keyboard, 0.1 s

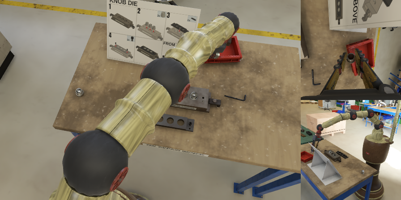R 259 853 705, 5 94 35, 13 -35 93, 28. Base. Camera 968, -2 88 47, 100 2 0

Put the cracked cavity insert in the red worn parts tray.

> d5 w7 i2 e7 j3 x27
